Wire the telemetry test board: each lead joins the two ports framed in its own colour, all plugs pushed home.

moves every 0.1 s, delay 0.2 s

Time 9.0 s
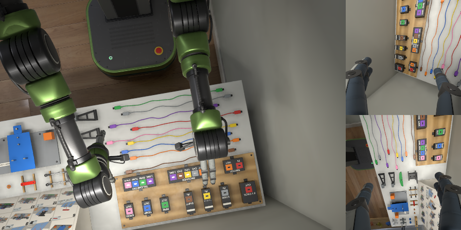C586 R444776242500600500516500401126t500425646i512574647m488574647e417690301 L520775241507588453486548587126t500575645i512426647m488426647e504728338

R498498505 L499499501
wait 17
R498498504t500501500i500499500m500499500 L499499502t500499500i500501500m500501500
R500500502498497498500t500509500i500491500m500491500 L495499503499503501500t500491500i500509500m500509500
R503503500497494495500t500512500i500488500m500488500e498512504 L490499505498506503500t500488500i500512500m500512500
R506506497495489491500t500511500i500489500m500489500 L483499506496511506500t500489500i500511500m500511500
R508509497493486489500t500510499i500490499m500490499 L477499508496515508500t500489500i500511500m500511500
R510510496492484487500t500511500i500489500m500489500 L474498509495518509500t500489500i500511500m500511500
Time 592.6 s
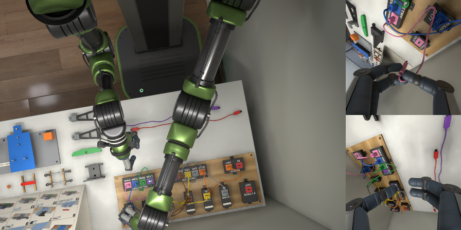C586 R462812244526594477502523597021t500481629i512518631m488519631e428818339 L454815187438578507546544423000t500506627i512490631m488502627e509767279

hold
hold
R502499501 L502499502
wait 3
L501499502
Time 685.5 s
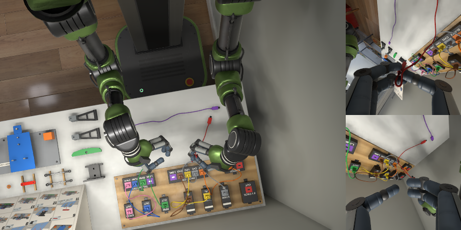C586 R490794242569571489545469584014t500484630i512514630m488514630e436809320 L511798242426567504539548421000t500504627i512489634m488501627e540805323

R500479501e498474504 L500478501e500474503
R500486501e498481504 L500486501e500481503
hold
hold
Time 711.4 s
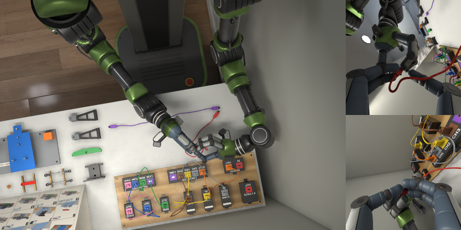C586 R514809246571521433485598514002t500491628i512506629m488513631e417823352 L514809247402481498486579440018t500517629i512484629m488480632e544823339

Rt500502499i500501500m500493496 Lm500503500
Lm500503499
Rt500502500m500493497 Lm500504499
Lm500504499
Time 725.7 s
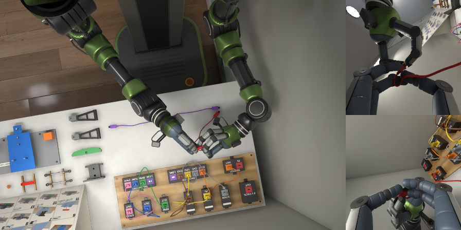C586 R514786246571521433485598515003t500490629i512507629m488512631e417804352 L517785248414466463497577436000t500503624i512488634m488503625e536806360

hold
hold
hold
hold
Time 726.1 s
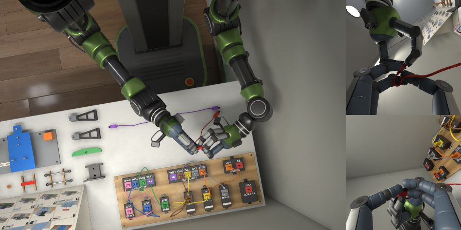C586 R514784246571521433485598515003t500490629i512507629m488512631e417798352 L517782248414466463497577436000t500503624i512488634m488503625e536800360

R500499501
hold
hold
hold
hold
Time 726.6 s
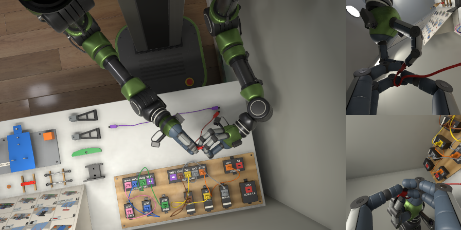C586 R514783246571521433485598515003t500490629i512507629m488512631e417798352 L517782248414466463497577436000t500503624i512488634m488503625e536800360

hold
hold
hold
hold
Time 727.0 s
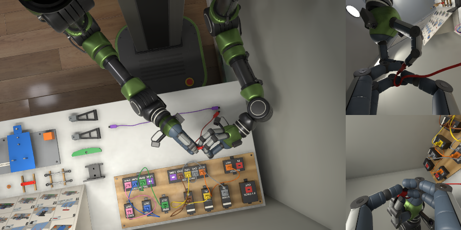C586 R514783246571521433485598515003t500490629i512507629m488512631e417798352 L517782248414466463497577436000t500503624i512488634m488503625e536800360

hold
hold
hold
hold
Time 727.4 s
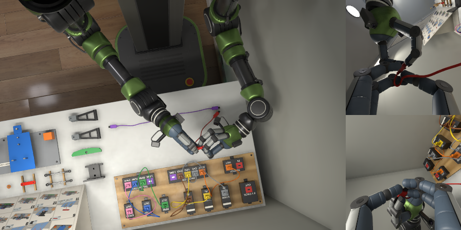C586 R514783246571521433485598515003t500490629i512507629m488512631e417798352 L517782248414466463497577436000t500503624i512488634m488503625e536800360

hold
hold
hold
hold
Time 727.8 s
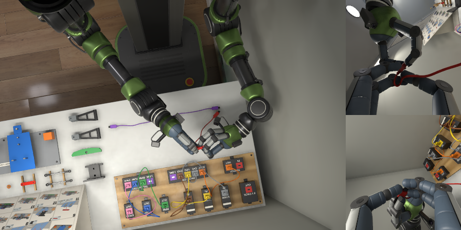C586 R514783246571521433485598515003t500490629i512507629m488512631e417798352 L517782248414466463497577436000t500503624i512488634m488503625e536800360

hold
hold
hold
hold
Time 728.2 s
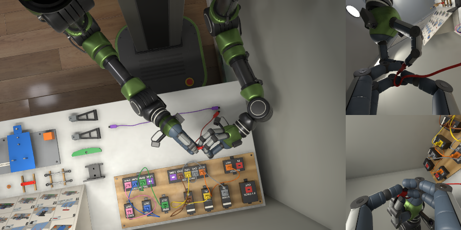C586 R514783246571521433485598515003t500490629i512507629m488512631e417798352 L517782248414466463497577436000t500503624i512488634m488503625e536800360

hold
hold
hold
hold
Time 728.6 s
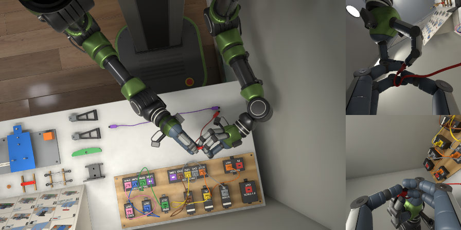C586 R514783246571521433485598515003t500490629i512507629m488512631e417798352 L517782248414466463497577436000t500503624i512488634m488503625e536800360

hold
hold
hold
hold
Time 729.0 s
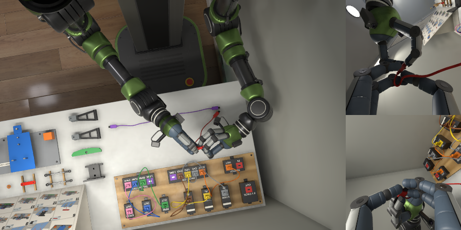C586 R514783246571521433485598515003t500490629i512507629m488512631e417798352 L517782248414466463497577436000t500503624i512488634m488503625e536800360

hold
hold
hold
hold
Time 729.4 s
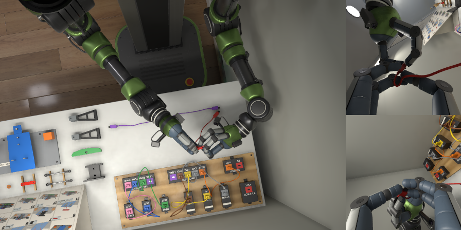C586 R514783246571521433485598515003t500490629i512507629m488512631e417798352 L517782248414466463497577436000t500503624i512488634m488503625e536800360

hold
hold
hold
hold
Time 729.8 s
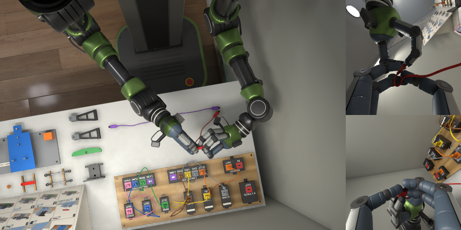C586 R514783246571521433485598515003t500490629i512507629m488512631e417798352 L517782248414466463497577436000t500503624i512488634m488503625e536800360

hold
Rt500503499m500496499
Rt500501500m500499500
Rt500499500i500501500m500501500
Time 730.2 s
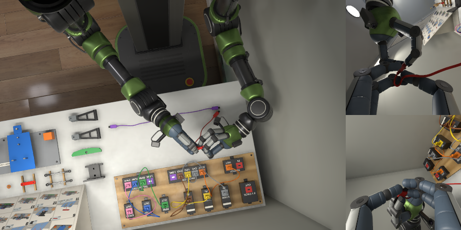C586 R514783246571521433485598515003t500490629i512507629m488512631e417798352 L517782248414466463497577436000t500503624i512488634m488503625e536800360

Rt500497500i500503500m500503500
Rt500496499i500505500m500504499
Rt500493500i500508501m500506500 Lt500482485m500509494
Rt500493500i500508501 Lt500484488i500524483m500507496
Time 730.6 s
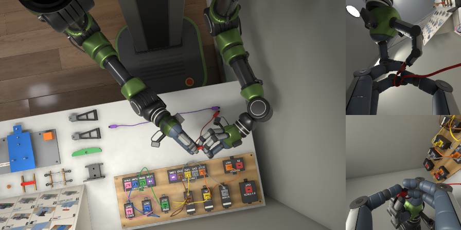C586 R514783246571521433485598515006t500488629i512508629m488514631e417798352 L517782248414466463497577436000t500503624i512488634m488503625e536800360

Ri500507501m500502500 Lt500487492i500521486m500504498
Rt500498500i500504501 Lt500490494i500518488m500502499
Lt500492496i500516490m500501500
Ri500501501
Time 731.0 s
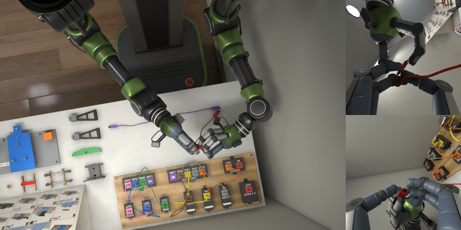C586 R515784246571521433485598514020t500481629i512516630m488519631e417798352 L517781248414466463497577436000t500504625i512488634m488503625e536800360

hold
R497498504
R491495510
R484493515
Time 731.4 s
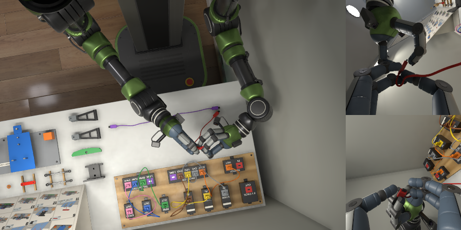C586 R515784246571521433485598514021t500480629i512518630m488519631e417798352 L517781248414466463497577436000t500504626i512488634m488501627e536800360

R479492517
R477498510i500499500 L499499501500500499500
R477510493t500507497i500494498m500494498 L500500501499501497500
R479521478t500502500i500499500m500499500 L501500500499502494500
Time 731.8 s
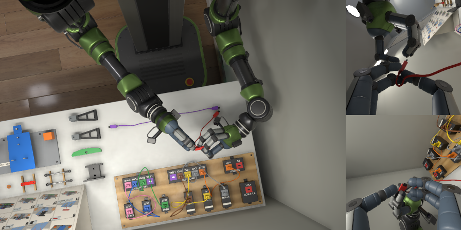C586 R510782250571521433484598515021t500480629i512518631m488519631e413797356 L517781248414466463497577436000t500504626i512488634m488501627e536800360

R483528468t500508496i500493497m500493497 L504500499498505488500
R487525470t500499502i500500501m500500501 L505499498498507483500
R492517480t500503499i500497499m500497499 L506499498497509480500
R495508490t500498503i500502502m500501502 L505500499497510479500
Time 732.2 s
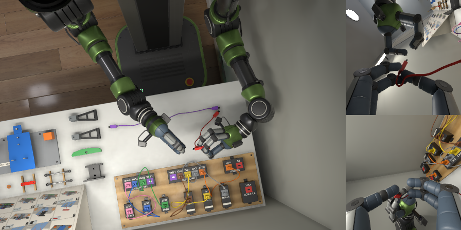C586 R503787245571521433485598514014t500484628i512515630m488516630e416797358 L517782248411471465500576435000t500504626i512488634m488501627e537800358

Ri500502501 L505499500497510479500
L505499500497510478500
L505499499497510478500
L504499498497510478500
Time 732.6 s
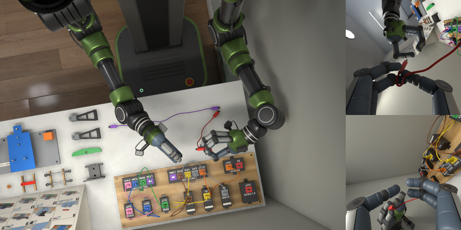C586 R501791239571521433485598514012t500485629i512514630m488514630e419798356 L519782247403492476511573432000t500504626i512488634m488501627e540799350

L504499498497510478500
L504499499496510478500
L504500499496510478500
L504499499497510479500
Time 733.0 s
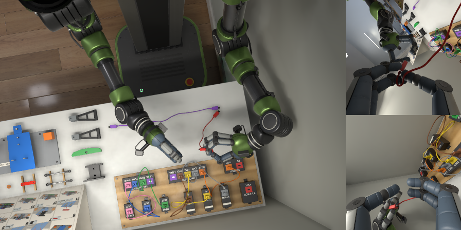C586 R501792239571521433485598514014t500484630i512515631m488515631e419798356 L521783247402517487521566428000t500504626i512488634m488501627e543798340

L504499499497510479500
L507499498498509478500
L513500497499507478500
L520499497501504478500
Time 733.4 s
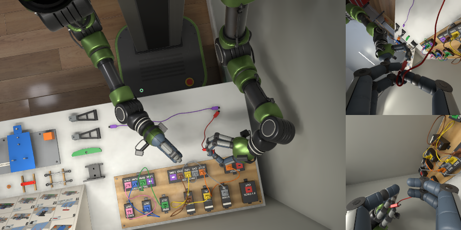C586 R501791239571521433485598514014t500484630i512515631m488515631e419798356 L522784247407537496527558424000t500504626i512488634m488501627e545796332

L528500497502502479500
L533503499503501479500
L538508504503500480500
L541514509504500480500
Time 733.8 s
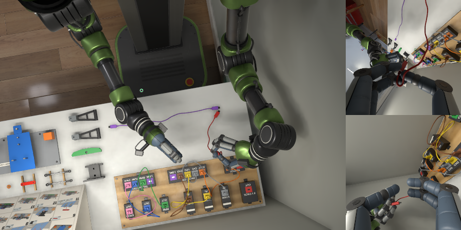C586 R501791239571521433485598514014t500484630i512515631m488515631e419798356 L529784245422562503536549421000t500504626i512488634m488501627e547793324

L543518513504500481500t500490493i500517489m500504498
L545520515503500481500t500489492i500518488m500505497
L545520517503500480500t500486490i500520486m500507496
L543520516503500479500t500484487i500522484m500508494
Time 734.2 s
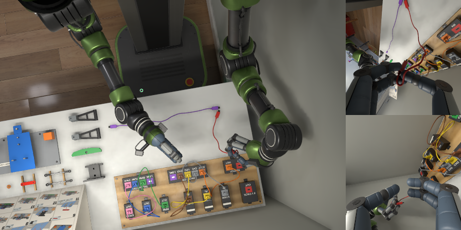C586 R501791239571521433485598514014t500484630i512515631m488515631e419798356 L543789247438578506547543423000t500504626i512488634m488501627e548792322

L538521513503500481500t500482485i500524482m500510493
L530526506503500485500t500481483i500526481m500511492
L517535496502500492500t500480483i500527480m500511492
L507542486500500499500t500483486i500525483m500508495
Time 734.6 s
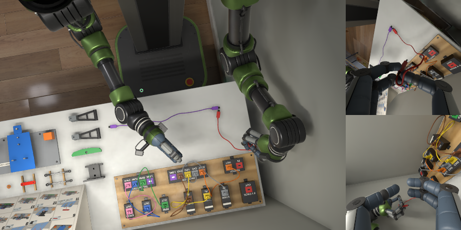C586 R501791239571521433485598514014t500484630i512515631m488515631e419798356 L558796253457590509556534425000t500503626i512488634m488502626e549793325

L498547480499500504500t500486490i500522485m500505497
L494547476498500507500t500489493i500520488m500503499
L491546472498500509500t500487491i500521486m500505497
L489543469498500510500t500484488i500523484m500508495
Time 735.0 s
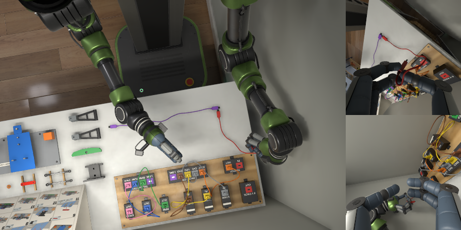C586 R501791239571521433485598514014t500484630i512515631m488515631e419798356 L562809249461592510557533425000t500503626i512488634m488503626e548794328

L489538470498500509500t500482485i500525482m500510493
L490532472497500508500t500480482i500527480m500511491
L492525476497499507500t500480481i500528479m500512491
L495519481498499506500
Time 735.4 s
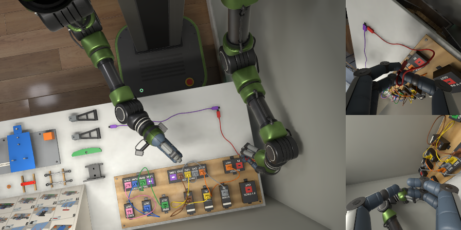C586 R501791239571521433485598514014t500484630i512515631m488515631e419798356 L559825239452587510553538424000t500503626i512488634m488502626e549793325

L497511488
L498505494t500482484i500527480m500509493
L499501498t500484488i500524484m500507496
Lt500487491i500522486m500504497
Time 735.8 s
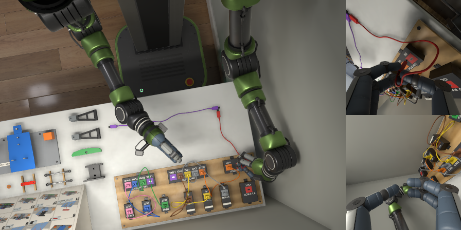C586 R501791239571521433485598514014t500484630i512515631m488515631e419798356 L557832232445583508551540424000t500503626i512488634m488504625e550791322

Lt500490494i500519488m500502499
Lt500491494i500518489m500502499
hold
hold
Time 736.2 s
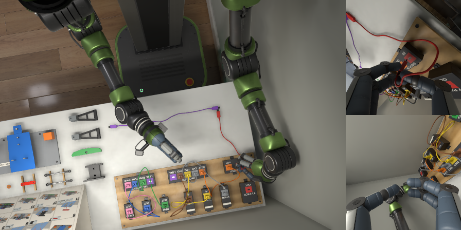C586 R501791239571521433485598514014t500484630i512515631m488515631e419798356 L557833231445583507551540424000t500503626i512488634m488502626e550791321

L500502500498502501500
L501504499497503502500
L501504499497503503500
L501503500
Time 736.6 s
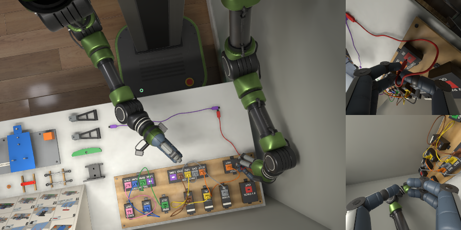C586 R501791239571521433485598514014t500484630i512515631m488515631e419798356 L557833231445583507550540423000t500503627i512488634m488501627e550791321

L500503501
L500505501499500500500
hold
hold
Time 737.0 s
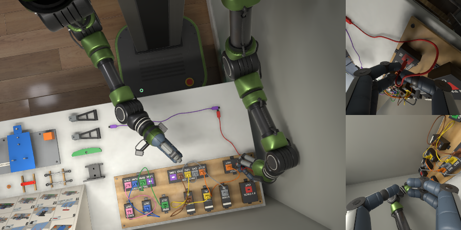C586 R501791239571521433485598514014t500484630i512515631m488515631e419798356 L557834231443582506547539421000t500503627i512488634m488501627e550791321

Lt500489493i500519488m500504497
Lt500487491i500521487m500506496
Lt500485488i500523484m500508494
Lt500483485i500525482m500510493
L500502501t500480482i500528480m500512491
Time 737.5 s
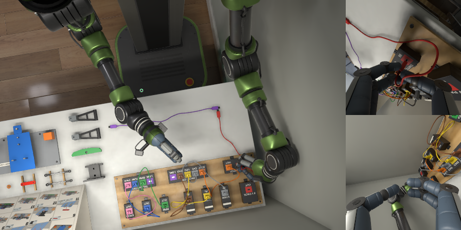C586 R501791239571521433485598514014t500484630i512515631m488515631e419798356 L557835230443582506547538421000t500503627i512488634m488501627e550791322

L500503501500501500500t500480481i500529479m500512491
L500505501500503500500
L500507501500505500500
L499508501i500529479
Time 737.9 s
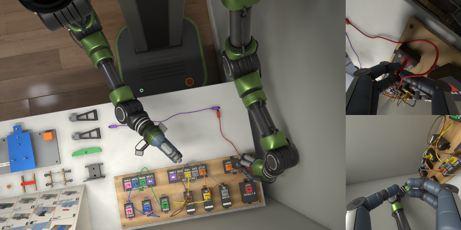C586 R501791239571521433485598514014t500484630i512515631m488515631e419798356 L557835230443582506547538421000t500503626i512487634m488503626e550791322

L499507501500503500500
hold
hold
Lt500482485m500510493
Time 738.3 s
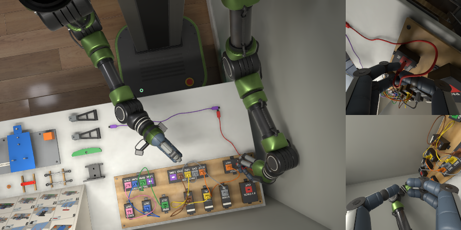C586 R501791239571521433485598514014t500484630i512515631m488515631e419798356 L558836230444582508544538419000t500502624i512487634m488504625e551791320

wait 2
L498510502
L497514501500501500500
hold
L497510501
